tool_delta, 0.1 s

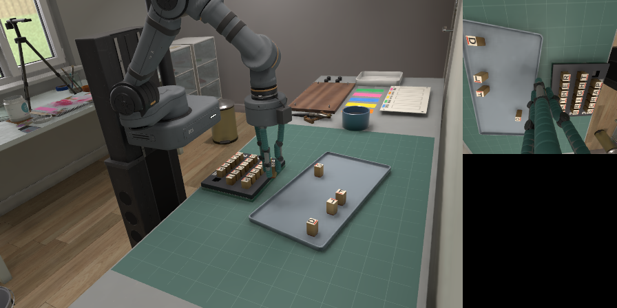R 54 453 809, 1 100 -1, -98 1 -18, 24. Base. Camera 546, -5 44 90, 99 11 0

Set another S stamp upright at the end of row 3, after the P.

R466547497499499508490 B500500500
